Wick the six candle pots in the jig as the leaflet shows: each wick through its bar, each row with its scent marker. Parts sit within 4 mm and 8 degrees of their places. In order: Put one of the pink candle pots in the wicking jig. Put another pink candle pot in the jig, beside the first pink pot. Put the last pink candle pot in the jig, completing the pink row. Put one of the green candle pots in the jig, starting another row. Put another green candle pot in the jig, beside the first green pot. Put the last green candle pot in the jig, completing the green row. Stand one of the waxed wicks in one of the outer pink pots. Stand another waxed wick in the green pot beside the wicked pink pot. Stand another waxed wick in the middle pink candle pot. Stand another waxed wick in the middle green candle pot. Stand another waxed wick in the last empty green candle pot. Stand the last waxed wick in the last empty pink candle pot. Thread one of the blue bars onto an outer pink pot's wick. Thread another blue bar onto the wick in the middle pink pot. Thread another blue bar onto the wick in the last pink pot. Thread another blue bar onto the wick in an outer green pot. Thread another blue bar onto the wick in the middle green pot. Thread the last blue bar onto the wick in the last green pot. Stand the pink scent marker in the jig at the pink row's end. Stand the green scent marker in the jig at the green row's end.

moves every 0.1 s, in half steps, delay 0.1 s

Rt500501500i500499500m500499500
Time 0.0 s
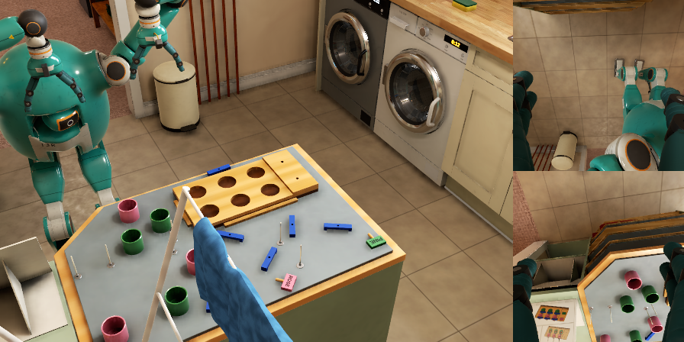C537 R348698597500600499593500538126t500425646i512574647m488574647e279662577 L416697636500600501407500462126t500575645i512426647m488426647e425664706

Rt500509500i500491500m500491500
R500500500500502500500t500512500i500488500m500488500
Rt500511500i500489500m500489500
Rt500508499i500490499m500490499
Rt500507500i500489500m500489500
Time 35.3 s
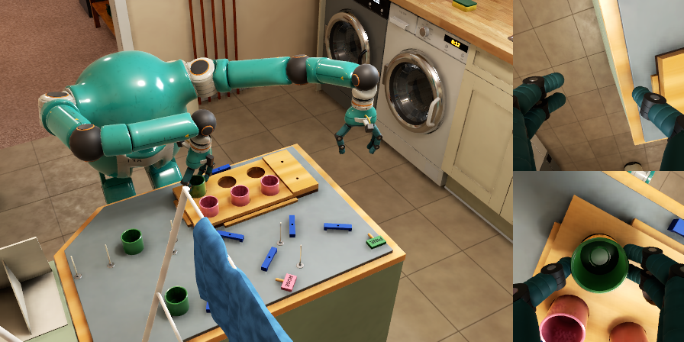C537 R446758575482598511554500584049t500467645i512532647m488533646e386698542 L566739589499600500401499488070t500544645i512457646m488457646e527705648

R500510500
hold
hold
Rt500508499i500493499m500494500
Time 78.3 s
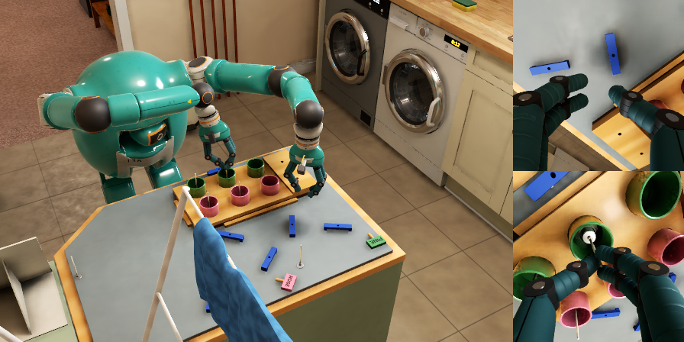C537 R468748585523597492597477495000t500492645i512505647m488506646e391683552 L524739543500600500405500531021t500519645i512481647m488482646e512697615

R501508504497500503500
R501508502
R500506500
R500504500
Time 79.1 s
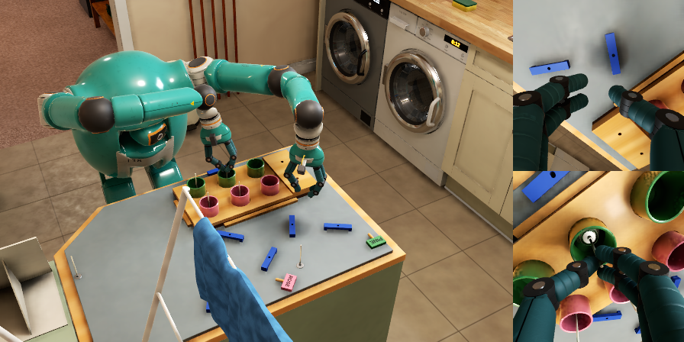C537 R468751585521597490598478496000t500492645i512505647m488506646e392684552 L524739543500600500405500531021t500519645i512481647m488482646e512697615

hold
Rt500501500i500499499 L513500515500496500500
Rt500499500i500499500 L527498531500490500500
R501498502t500498500i500501500m500502500 L546498550500482500500
R501494502t500497500i500503500m500503500 L559500565500474500500
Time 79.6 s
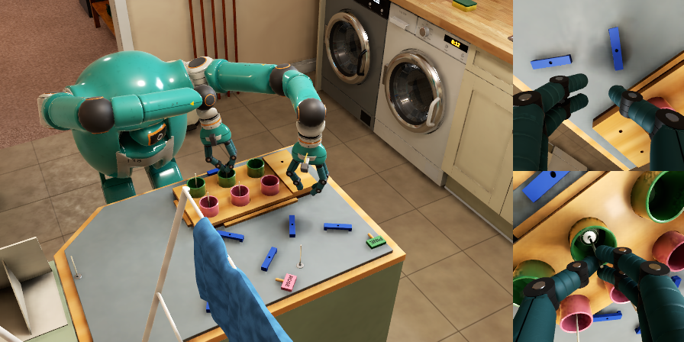C537 R468751585521597490598478496000t500492646i512505647m488506646e392683552 L528738548500600500403500526021t500519645i512481647m488482646e515697621

R500484500t500496500i500504500m500505500 L568502575500466500500e532492567
R500472500t500492500i500510500m500509500 L569500578500464500500e528492569
R500456500t500491500i500511500m500510501 L569498577501462502500
R496450495 L569500577501462502500
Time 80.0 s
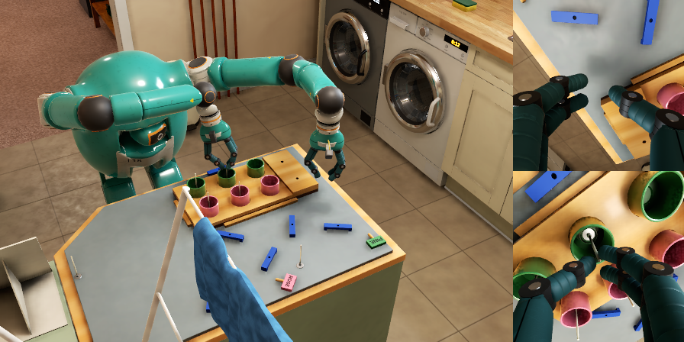C537 R468746586521597490598478496008t500486646i512511647m488512646e391681553 L543739564500600499400500501021t500519645i512481647m488482646e522696635

R476462476500506500500 L569500577500462500500
R452480455501512502500e448484470 L569500577502462499500
R431492436501516502500e430488459 L565500571502468499500
R422498426501520502500m500501500e418492455 L556500562500476500500
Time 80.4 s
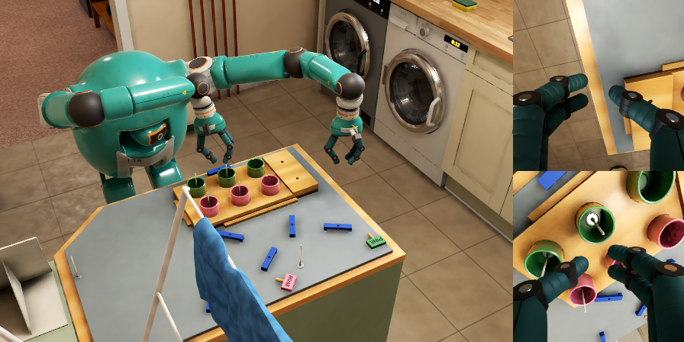C537 R461739579520597489597479490020t500481646i512518647m488517647e381677548 L558739580500600500404500473021t500519645i512481647m488482646e525697646

R417500424503524501500e413498457 L540500546500482500500
R417500424503526501500e412500463 L526500529500490500500
R417502424501526504500e412502469 L513500515502496499500
R419500425501528502500e412502476
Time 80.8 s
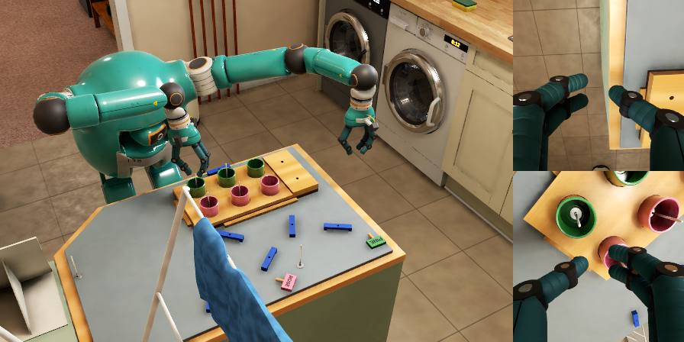C537 R443739562518597487594479473020t500481646i512518647m488518647e361677539 L566739589500600500407500463021t500519645i512481647m488482646e525697650

R419500425501528502500e412504482
R419500423501530502500e412506486
R419500425501532502500e413508492
R419500425500532500500e415508498
